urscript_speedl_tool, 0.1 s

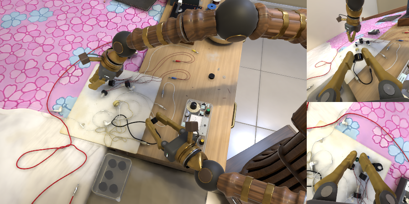R -202 672 506, -58 82 -4, -2 3 100, 8. L 2 628 337, -62 12 77, 78 11 61, 21. Camera 731, 0 84 54, 100 0 0

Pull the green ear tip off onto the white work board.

speedl(in_tool([-0.023, 0.001, 0.076, 0.00, 0.00, 0.00]), a=5) # right
rq_move(237) # right
speedl(in_tool([0.000, 0.000, 0.000, 0.00, 0.00, 0.00]), a=5) # left
rq_move(231) # left
